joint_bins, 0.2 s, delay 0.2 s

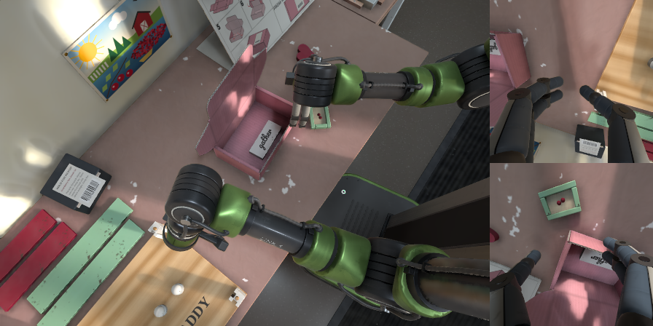R joints -33 -1 106 -45 -107 -90, 442 -90 104, 4 -4 -100, -36 93 -5, 94, tips 0 -56 146, 12 55 147, -12 55 147. L joints 7 3 109 -26 -97 -105, 519 294 139, 12 -22 -97, 9 97 -21, 24, tips 0 21 145, 12 -20 146, -12 -20 147. Torso joints 693. Base. Camera 358 321 826, 18 -27 -95, -89 -46 -3

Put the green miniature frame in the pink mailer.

132 116 126 133 145 127 207 128 128 128 128 128 128 128 128 128 128 128 128 128 128 128 49 128 128 128 128 128 128 128 128 128 128 128 128 128
